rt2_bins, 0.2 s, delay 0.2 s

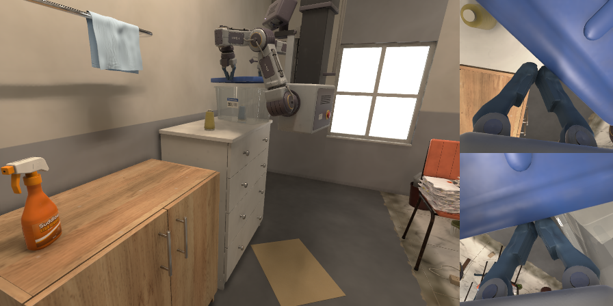R 377 -204 1241, 5 12 -99, 94 -35 0, 0. L 369 135 1240, 5 -26 -96, -98 -18 0, 0. Base. Camera -387 1143 1204, 57 -77 -28, -80 -60 3

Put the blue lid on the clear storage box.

0 128 128 128 128 128 128 255 128 128 128 128 128 128 255 144 81 135
